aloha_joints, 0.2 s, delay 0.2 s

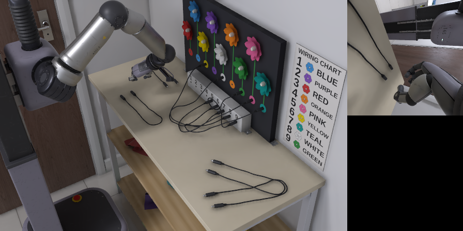R joints 134 2 8 98 -142 69 -18, 419 -6 104, 18 59 -79, -97 25 -3, 13, tips 15 21 91, 15 57 92, 6 36 63, -8 34 55. Torso joints 725. Base. Camera -122 -1325 1013, 36 70 -62, 87 -50 -6
[2.343, 0.029, 0.133, 1.719, -2.484, 1.212, -0.312, 0.16, 0.015, 0.021, 0.091, 0.015, 0.057, 0.092, 0.006, 0.036, 0.063, -0.008, 0.034, 0.055, 0.725, 0.000, 0.000, 0.000]

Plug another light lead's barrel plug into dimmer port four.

[2.132, -0.151, 0.199, 1.481, -2.551, 1.383, -0.362, 0.17, 0.015, 0.021, 0.091, 0.015, 0.058, 0.092, 0.006, 0.036, 0.062, -0.008, 0.034, 0.055, 0.724, 0.000, 0.000, 0.000]
